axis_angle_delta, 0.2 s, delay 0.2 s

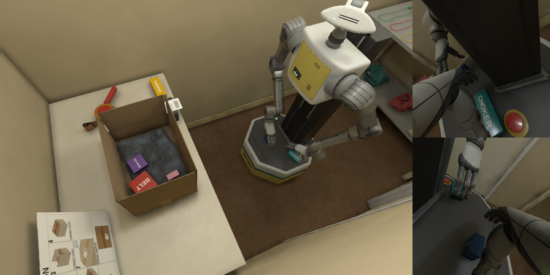R 100 -40 310, 0 0 -100, 25 97 0, 104, tips 6 -31 122, 25 131 122, 7 132 122, -11 132 118. L -26 158 300, 0 0 -100, -33 94 0, 104, tips 6 33 119, 25 -133 122, 7 -133 122, -12 -133 118. Base. Camera 930 586 1886, -21 -45 -87, -92 39 2

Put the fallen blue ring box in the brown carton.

right position: -0.1 0.1 -2.8; rotation: 0.04 -0.25 0.97 0.5; thumb: 0.1 1.3 0.6; index: 0.0 -1.7 1.2; middle: 0.0 -1.8 1.2; ring: 0.0 -1.8 1.2
left position: 0.1 0.0 -2.5; thumb: 0.0 -0.6 0.5; index: 0.0 0.3 0.2; middle: -0.1 0.3 0.1; ring: 0.0 0.2 0.2
base: 0.0 0.0 0.0
